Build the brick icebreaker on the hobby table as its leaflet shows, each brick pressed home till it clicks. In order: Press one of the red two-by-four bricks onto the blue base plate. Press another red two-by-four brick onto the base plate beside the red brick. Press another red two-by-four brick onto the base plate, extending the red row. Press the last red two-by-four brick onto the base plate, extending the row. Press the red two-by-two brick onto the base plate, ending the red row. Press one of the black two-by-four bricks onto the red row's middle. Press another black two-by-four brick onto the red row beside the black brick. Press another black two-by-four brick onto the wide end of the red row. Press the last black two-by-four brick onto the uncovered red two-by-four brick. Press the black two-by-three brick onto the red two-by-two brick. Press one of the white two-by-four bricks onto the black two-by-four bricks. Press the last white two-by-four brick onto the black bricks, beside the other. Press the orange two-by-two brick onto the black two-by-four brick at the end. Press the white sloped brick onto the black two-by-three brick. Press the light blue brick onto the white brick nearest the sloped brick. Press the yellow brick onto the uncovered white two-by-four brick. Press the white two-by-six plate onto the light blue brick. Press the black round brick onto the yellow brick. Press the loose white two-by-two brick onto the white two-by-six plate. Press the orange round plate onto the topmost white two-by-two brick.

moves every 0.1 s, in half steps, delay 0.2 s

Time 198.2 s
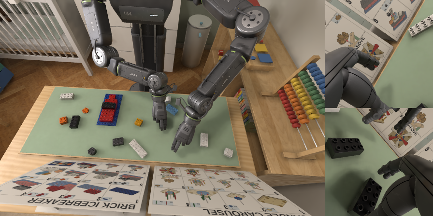C559 R505665330500600500511500401076t512494604i520581606m505584605r492534555l482533550e433622390 L523653302500600500548500588080t512511603i520411604m506411606r492466555l483467550e572568366

Rt500510500i500496500m500494500e512492492
Rt500499500i500502500m500495500
Rt501509501i500497500
Rt502526498i499487499m500489498r500500498l500500499
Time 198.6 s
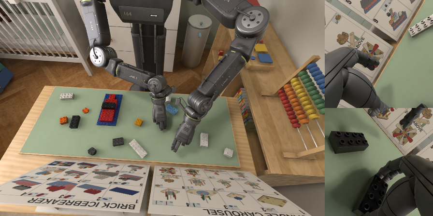C559 R505667330500600500512500401060t512502604i520574605m505575605r492534555l482533550e433621388 L523653302500600500548500588080t512511603i520411604m506411606r492466555l483467550e572568366

Rt503543491i499479498m500481496l501500498
Rt503546488i499478497m500478495r500500498
Rt503546488i499477497m500478495r500500498l501500498
Rr500500498l500500498
R497504500r500500498
